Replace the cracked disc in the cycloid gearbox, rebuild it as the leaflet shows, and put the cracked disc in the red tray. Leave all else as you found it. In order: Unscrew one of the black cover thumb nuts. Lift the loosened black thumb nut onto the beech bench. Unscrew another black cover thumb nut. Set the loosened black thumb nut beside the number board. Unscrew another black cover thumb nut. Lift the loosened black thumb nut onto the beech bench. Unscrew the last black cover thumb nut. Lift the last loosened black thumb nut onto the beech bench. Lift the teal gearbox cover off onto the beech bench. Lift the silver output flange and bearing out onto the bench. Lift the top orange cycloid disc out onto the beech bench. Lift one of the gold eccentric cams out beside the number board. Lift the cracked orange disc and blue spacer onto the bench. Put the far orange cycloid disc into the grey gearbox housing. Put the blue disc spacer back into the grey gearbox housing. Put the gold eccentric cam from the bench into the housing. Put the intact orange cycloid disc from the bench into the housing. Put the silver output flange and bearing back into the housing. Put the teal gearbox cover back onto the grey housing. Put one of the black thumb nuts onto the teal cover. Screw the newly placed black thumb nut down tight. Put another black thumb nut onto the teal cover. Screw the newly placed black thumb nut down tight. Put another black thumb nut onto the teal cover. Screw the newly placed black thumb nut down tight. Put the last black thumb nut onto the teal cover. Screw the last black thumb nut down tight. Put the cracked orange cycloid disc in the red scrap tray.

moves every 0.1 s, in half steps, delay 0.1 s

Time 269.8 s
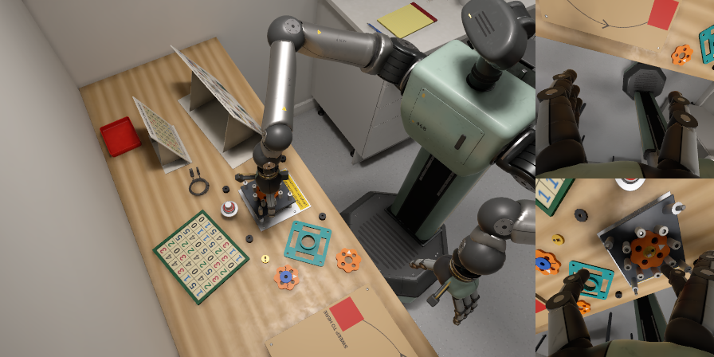C559 R494768399499600503492497600103t500439645i523601631m500559647r477602629e510670468 L595732317500600500440500580126t500576645i523426647m500426647r477426647e669650312

R521504404498500500500t500506500m500489500
R521510404t500506500m500489499
R521514406t500507500m500489495
R519520405498500500500t500508499m500489490
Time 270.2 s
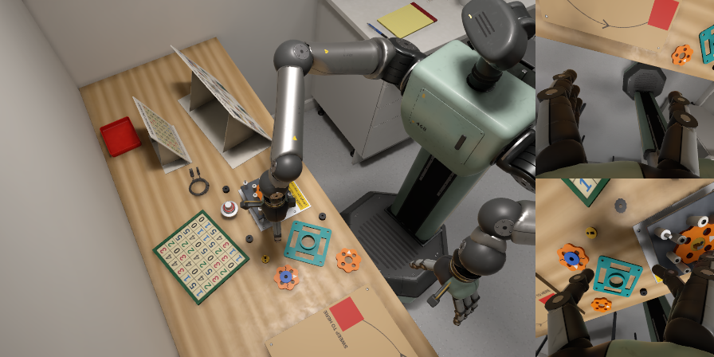C559 R498770377499600502492498600084t500445645i523601631m500546646r477602629e514672447 L595732317500600500440500580126t500576645i523426647m500426647r477426647e669650312

R518526409t500509500m500489487
R518534411498500500500t500509497m500495493
R518544415t500509494m500496494
R514554431t500509491m500497496
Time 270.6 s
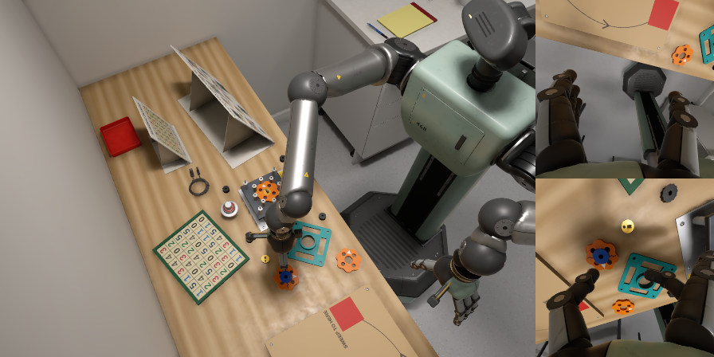C559 R502776357500600502492498600063t500454644i523601631m500534635r477602629e522680427 L595732316500600500440500580126t500576645i523426647m500426647r477426647e669650312

R511564447498500500500t500509488
R507562469t500506491
R503550488t500502495
R500530500t500501497
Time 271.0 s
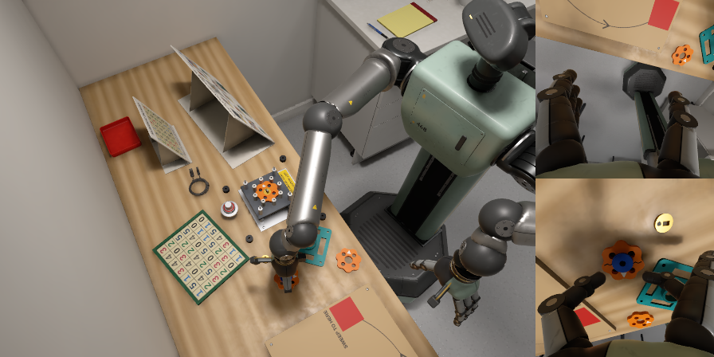C559 R504789346500600502492498600049t500465632i523601631m500531631r477602629e531692413 L595732316500600500440500580126t500576645i523426647m500426647r477426647e669650312

R502512504t500501497
Rt500502500m500498499
Rt500504502i500499500m500491497r500497503
Rt500501500i500502498m500499500r500501500
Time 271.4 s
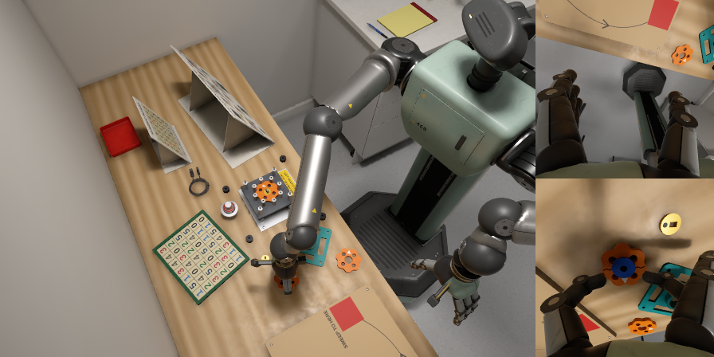C559 R504792346500600501492499600046t500466630i523601631m500530630r477602629e531695412 L595732317500600500440500580126t500576645i523426647m500426647r477426647e669650312

Ri500503497m500502501
R500498504i500504496r500501499
Ri500504496
R501498506
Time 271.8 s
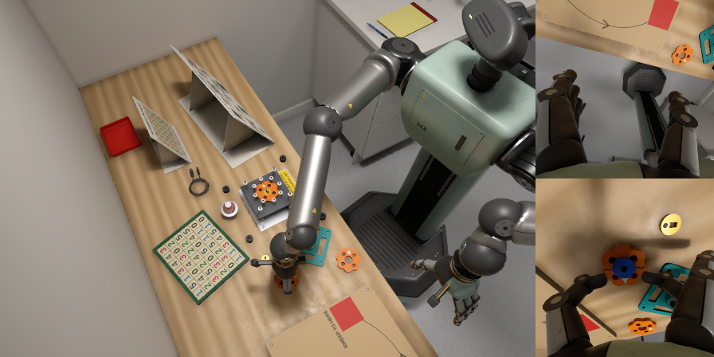C559 R504792346500600501492499600045t500467629i523599632m500530631r477601630e531695412 L595732316500600500440500580126t500576645i523426647m500426647r477426647e669650312

Rr500502498
hold
Rr500503497
R500500502
R502510502
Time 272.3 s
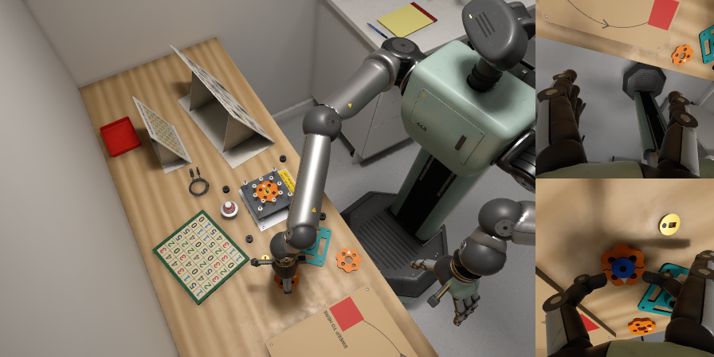C559 R504792346500600501492499600046t500467629i523599632m500531631r477600631e531695412 L595732317500600500440500580126t500576645i523426647m500426647r477426647e669650312

R504520502
R502526504
R500526504
R500514504
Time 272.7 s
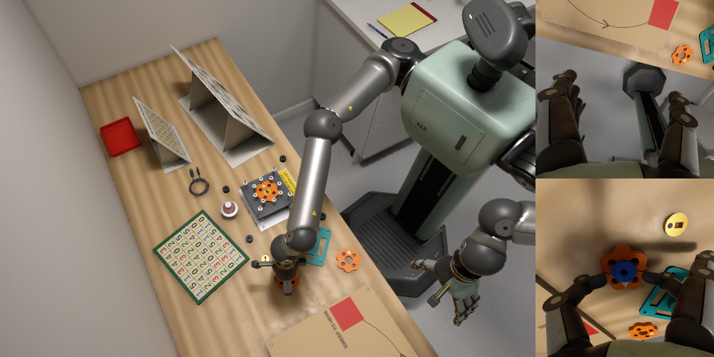C559 R504796346500600501492499600046t500467629i523599632m500531631r477600631e532697411 L595732316500600500440500580126t500576645i523426647m500426647r477426647e669650312

hold
hold
Rt500502500i500504497m500497500r500502498
Rt500503500m500495500
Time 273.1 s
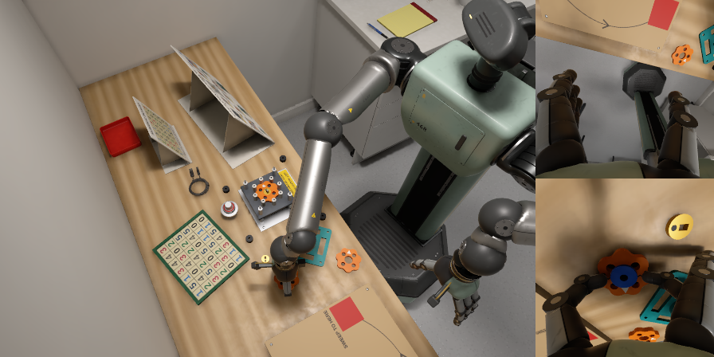C559 R504798346499600501492499600046t500467629i523599632m500531631r477600631e532699411 L595732317500600500440500580126t500576645i523426647m500426647r477426647e669650312

hold
Rt500506500m500495500
Rt500506500m500495500
Rm500495500
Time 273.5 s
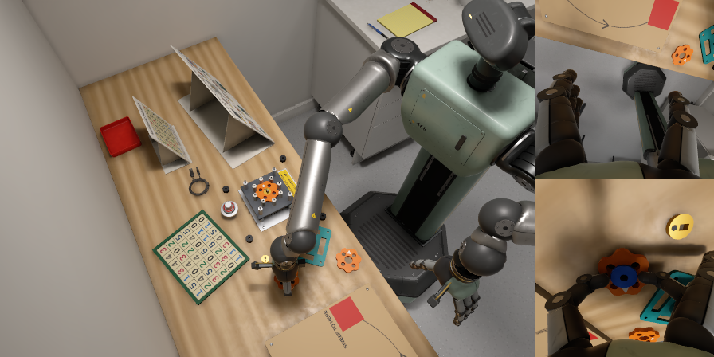C559 R504798346499600501492499600037t500471629i523602629m500525630r477600632e532699411 L595732316500600500440500580126t500576645i523426647m500426647r477426647e669650312

Rt500504500m500495500
Rt500498500m500499500
Rt500500499i500498502m500497498r500502498
Rt500501498i500494505m500495497r500498501
Rm500496498r500496503
Rt500504499i500494505m500495499r500495504
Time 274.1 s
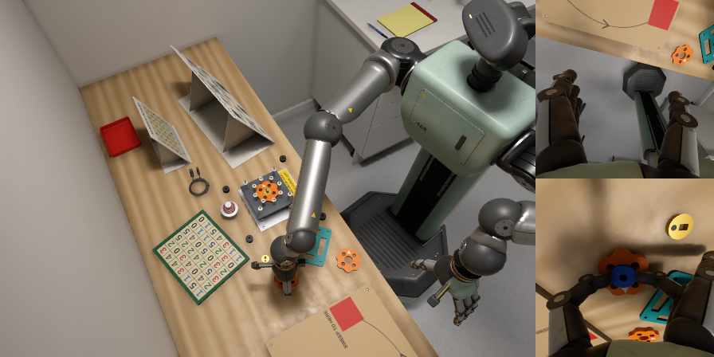C559 R504798346500600501492499600031t500473629i523601631m500521630r477598633e532699411 L595732317500600500440500580126t500576645i523426647m500426647r477426647e669650312

Ri500494505r500497502
Ri500494505
Rr500498501
hold
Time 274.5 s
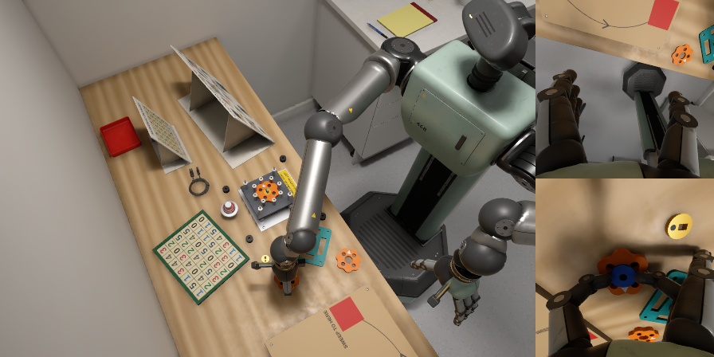C559 R504798346500600501492499600030t500474629i523594637m500521630r477592637e532699411 L595732317500600500440500580126t500576645i523426647m500426647r477426647e669650312

R502498502
R502492502
R502488502
R500486502
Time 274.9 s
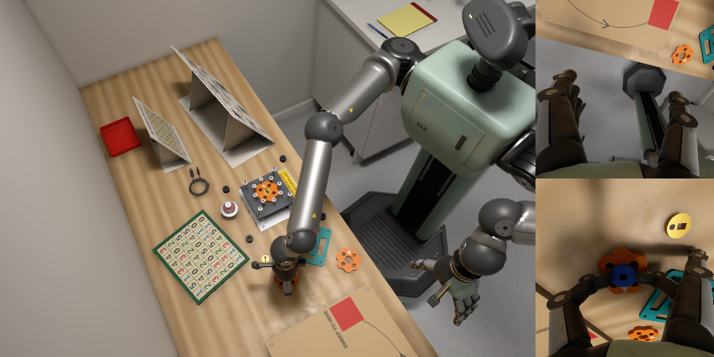C559 R504797346500600502492498600030t500474629i523591639m500521630r477590639e532698411 L595732316500600500440500580126t500576645i523426647m500426647r477426647e669650312

R500486502
hold
hold
hold
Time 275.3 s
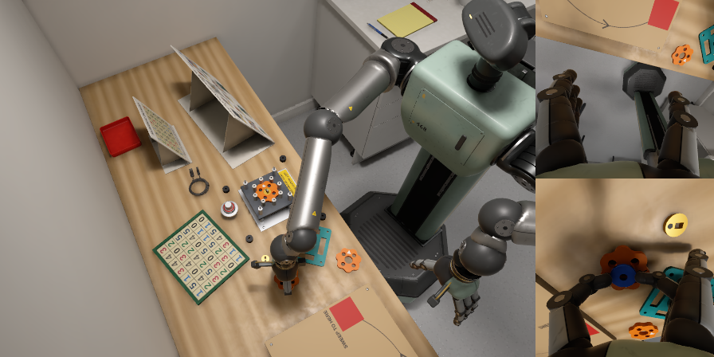C559 R504795346500600501492499600030t500474629i523591639m500521630r477587641e532697411 L595732317500600500440500580126t500576645i523426647m500426647r477426647e669650312

Rt500504499i500501499m500494499r500502499
hold
Rm500494498r500502499
Ri500502499
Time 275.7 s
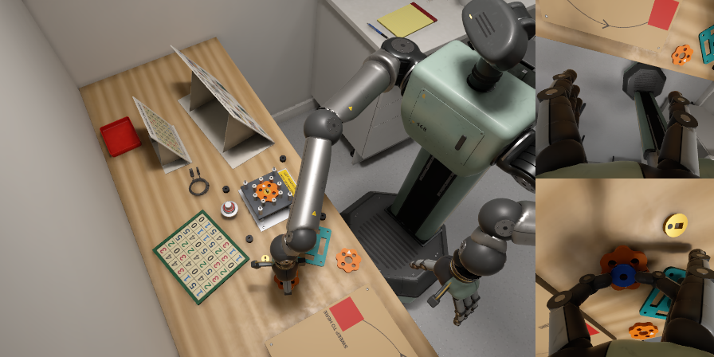C559 R504795346500600501492499600029t500474629i523591638m500521631r477588641e532697411 L595732316500600500440500580126t500576645i523426647m500426647r477426647e669650312

Ri500503498r500501499
Rr500501499
hold
hold
hold
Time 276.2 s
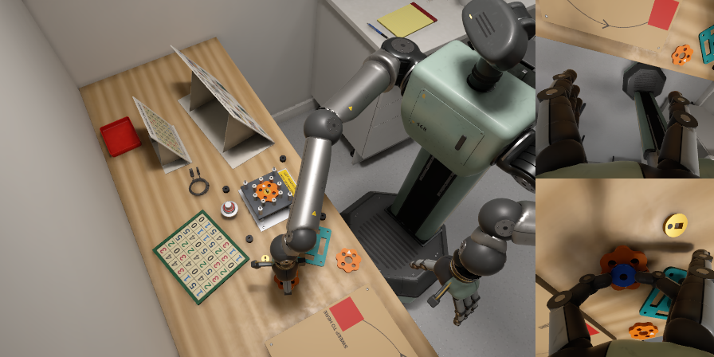C559 R504795346500600501492499600029t500474629i523594636m500521631r477589640e532697411 L595732316500600500440500580126t500576645i523426647m500426647r477426647e669650312

R501472508i500504496r500509494
R499442512
R496418526i500506495r500508494
R496408544i500508494r500506495
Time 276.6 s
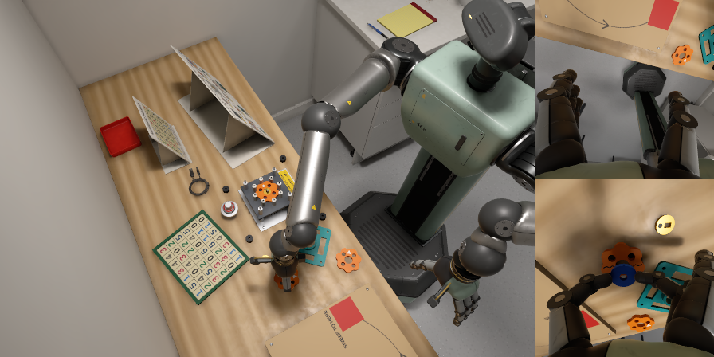C559 R504787347499600501492499600029t500474629i523597634m500521631r477596635e530693413 L595732316500600500440500580126t500576645i523426647m500426647r477426647e669650312

R490416565r500505495
R486430581r500505495
R483444593500500500500
R483456601e461456593
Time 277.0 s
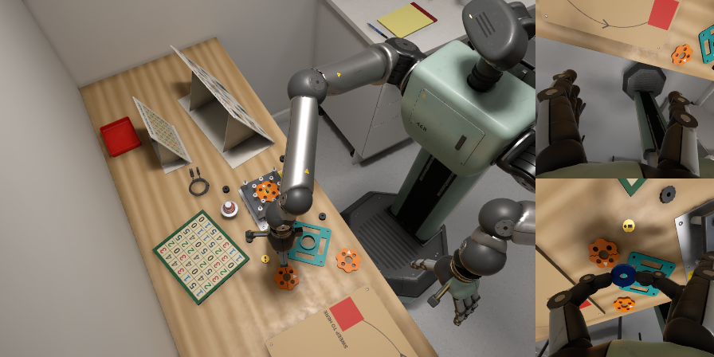C559 R501771361499600501492499600029t500474629i523602630m500521631r477601630e522678428 L595732317500600500440500580126t500576645i523426647m500426647r477426647e669650312

R482470603e467466593
R480478607
R480490609
R480498607
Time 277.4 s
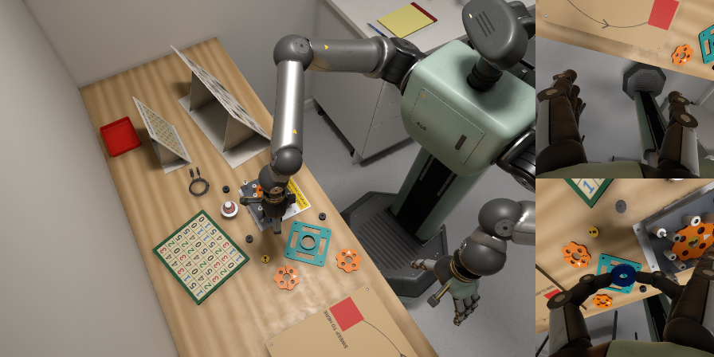C559 R497765383499600500492499600029t500474629i523602630m500521631r477603628e513670450 L595732317500600500440500580126t500576645i523426647m500426647r477426647e669650312

R480508609 L500498502
R480516603500500500500
R483530591
R487540577e493520558
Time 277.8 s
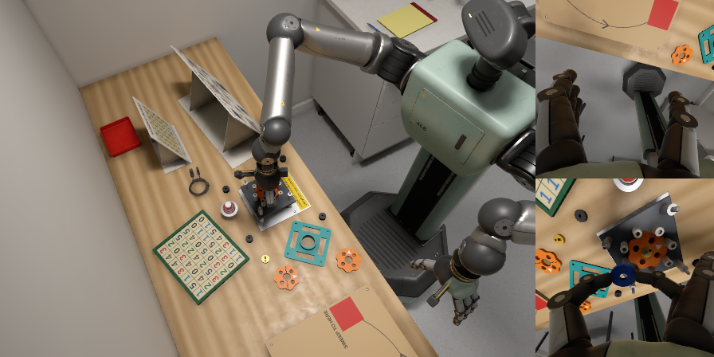C559 R493768406499600500492500600029t500474629i523602630m500521631r477603628e509671471 L595732317500600500440500580126t500576645i523426647m500426647r477426647e669650312

R494542546e495516528
R498536520
R501522506
hold
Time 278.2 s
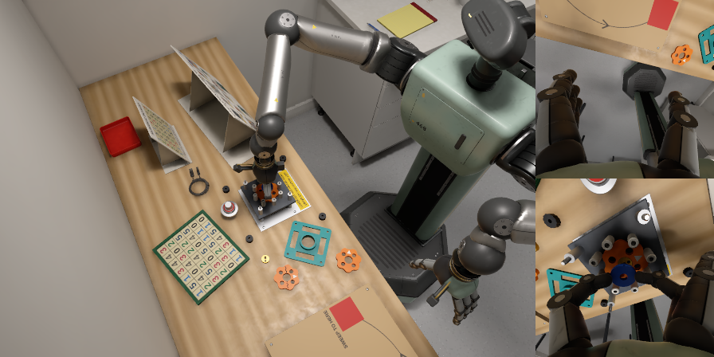C559 R491776414500600501492499600029t500474629i523602630m500521631r477603628e508675480 L595732317500600500440500580126t500576645i523426647m500426647r477426647e669650312

hold
hold
hold
hold
R502498498
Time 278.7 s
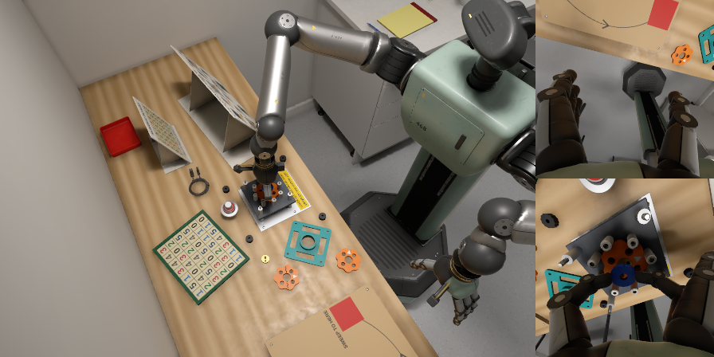C559 R491777414500600501492499600029t500474629i523602630m500521631r477603628e508675480 L595732317500600500440500580126t500576645i523426647m500426647r477426647e669650312

hold
hold
hold
R502508500502500502500
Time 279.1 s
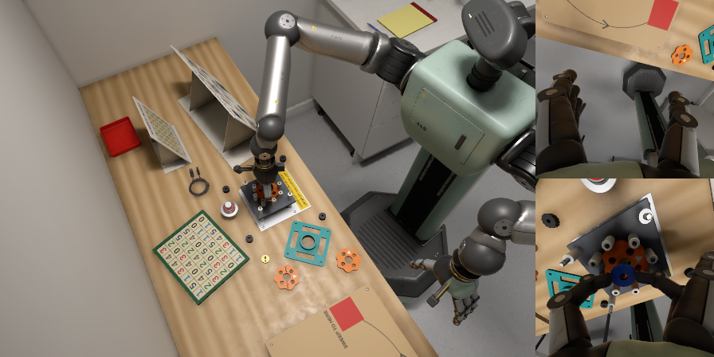C559 R491777414500600501492499600029t500474629i523602630m500521631r477603628e508675480 L595732317500600500440500580126t500576645i523426647m500426647r477426647e669650312

R502516500
R502520500502500502500
R500518502
R502510502
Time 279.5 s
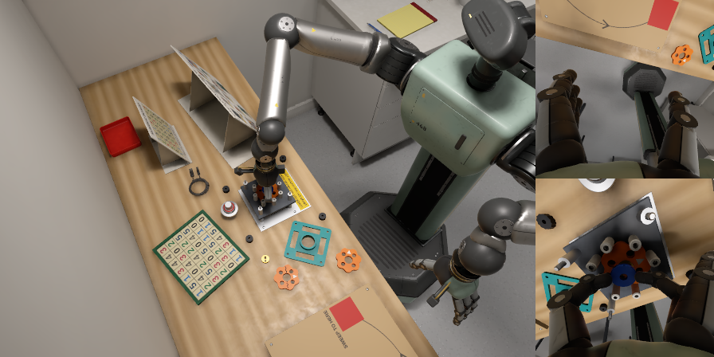C559 R491780414498600502492498600029t500474629i523602630m500521631r477603628e507676478 L595732317500600500440500580126t500576645i523426647m500426647r477426647e669650312

hold
hold
R502508500
R502516500
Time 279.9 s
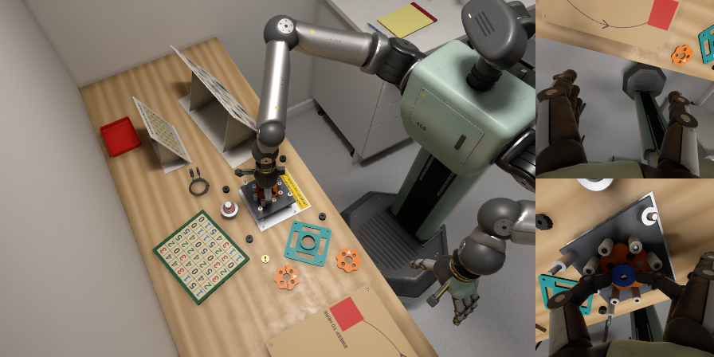C559 R491781414498600502492498600029t500474629i523602630m500521631r477603628e507677478 L595732317500600500440500580126t500576645i523426647m500426647r477426647e669650312

R502512502
hold
R502500502
hold
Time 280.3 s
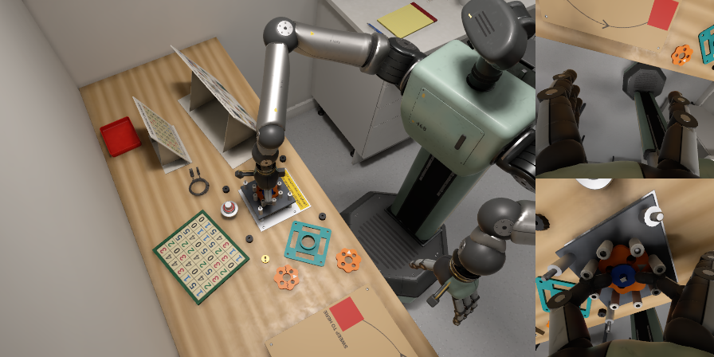C559 R491783414498600502492498600029t500474629i523602630m500521631r477603628e507678478 L595732317500600500440500580126t500576645i523426647m500426647r477426647e669650312

Rt500503499i500503497m500496498
Rt500501500i500501499m500498500
Rt500499500i500500501m500501500
Ri500500501
Rt500498500m500502500
Rt500498500
Rt500496500m500504500
Rt500493500m500508500
Rt500493501i500501499m500509500r500500501
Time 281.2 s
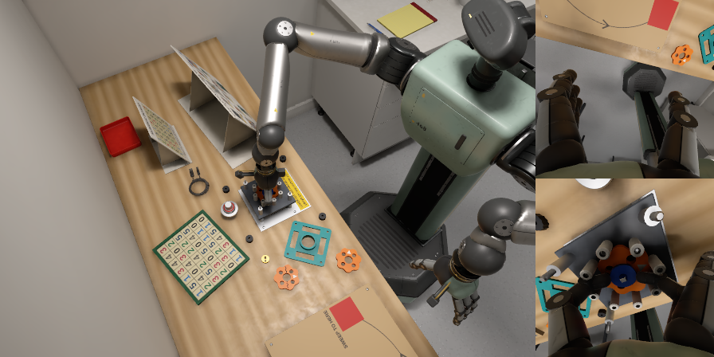C559 R491784414498600502492498600034t500472629i523601630m500523631r477603628e507678477 L595732317500600500440500580126t500576645i523426647m500426647r477426647e669650312

Rt500496500
Rt500499500
Ri500502498
R502496500r500498502
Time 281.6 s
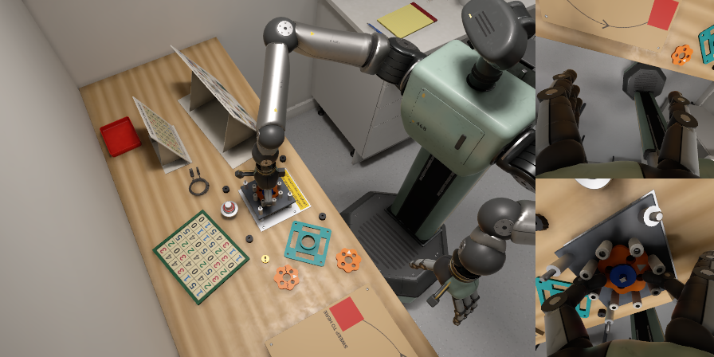C559 R491784414498600502492498600047t500466629i523601631m500531631r477604628e507678478 L595732317500600500440500580126t500576645i523426647m500426647r477426647e669650312

R502478500
R502456500500506500500
R500434498500530502500
R502418496498558502500i500503497
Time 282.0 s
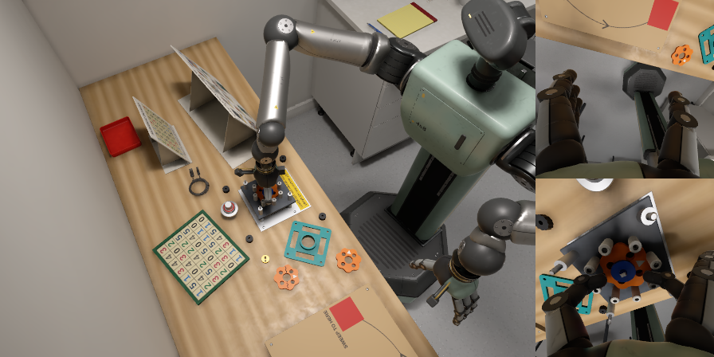C559 R491779414498600502494498600048t500467629i523601631m500532631r477603629e507676478 L594732317500600500440500580126t500576645i523426647m500426647r477426647e669650312

R501408490498580500500e512466499
R500408482500590500500e518452480
R499410464500594500500e526438460
R501418450500594500500e527444446
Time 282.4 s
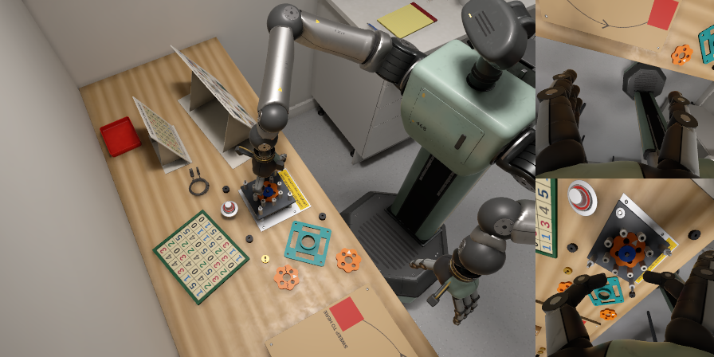C559 R491761411498600502546500589048t500467629i523601631m500532631r477602629e510668479 L595732317500600500440500580126t500576645i523426647m500426647r477426647e669650312

R500434434500594500500e527456428
R497454419500594500500e522476414
R496482409498596500500e519490401
R497508407498594502500e515512401
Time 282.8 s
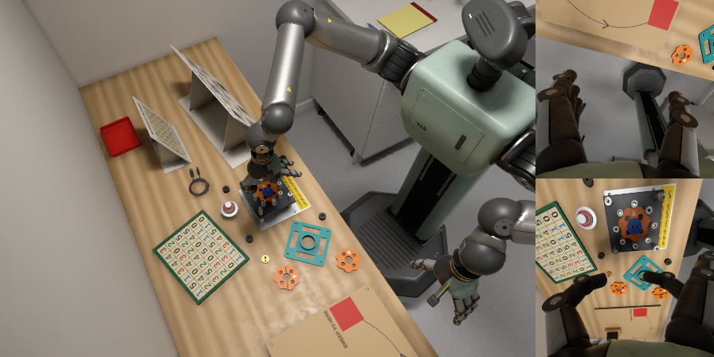C559 R491746397499600502593500537048t500467629i523601631m500532631r477602629e516659465 L595732317500600500440500580126t500576645i523426647m500426647r477426647e669650312

R496530413500594502500e507538404
R497546421498594500500e506548410
R499560430498594500500e508552418
R498570438498594502500e507562426
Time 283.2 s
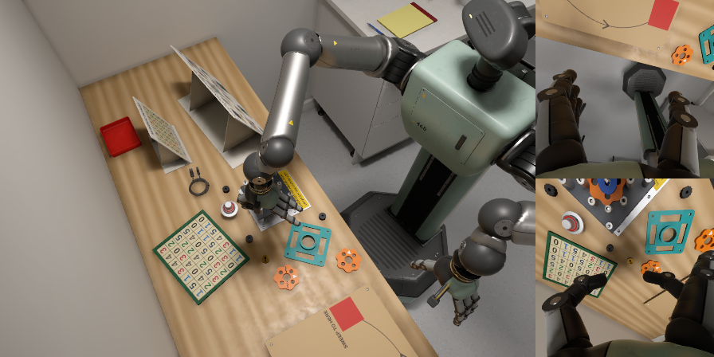C559 R489752377499600502594501467048t500467629i523601631m500532631r477602629e518664444 L595732316500600500440500580126t500576645i523426647m500426647r477426647e669650312

R497578447498594502500
R498586458500596502500
R499590468500596502500
R498594474498594502500
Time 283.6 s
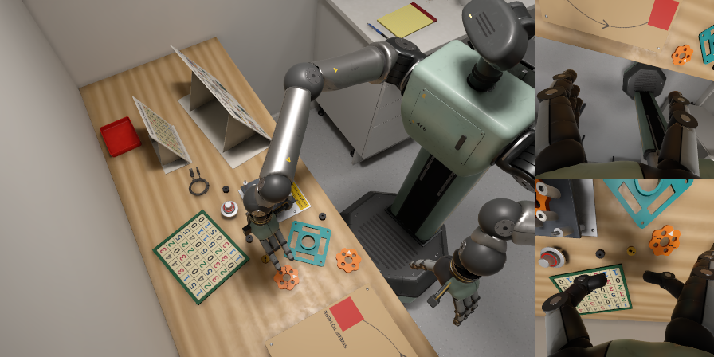C559 R489768365499600502551502414048t500467629i523601631m500532631r477602629e520679430 L595732316500600500440500580126t500576645i523426647m500426647r477426647e669650312

R499592484498590502500
R499582494498580500500
R500564500498558500500
R502546502498534502500
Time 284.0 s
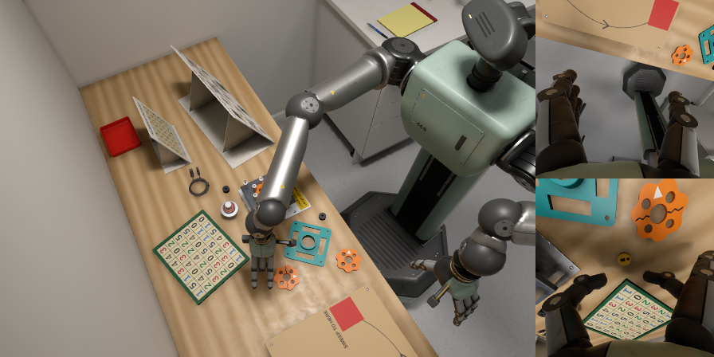C559 R488788360500600501486501401048t500467629i523601631m500532631r477602629e520696424 L595732316500600500440500580126t500576645i523426647m500426647r477426647e669650312

R502522502500514502500
hold
hold
hold
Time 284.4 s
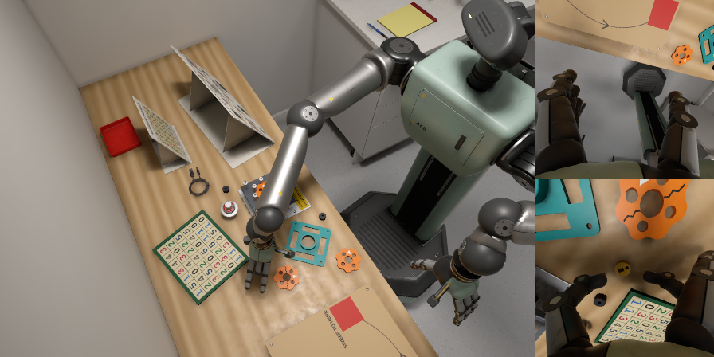C559 R489794360499600501471501404048t500467629i523601631m500532631r477602629e521701423 L595732316500600500440500580126t500576645i523426647m500426647r477426647e669650312

hold
hold
R501498506
hold
hold
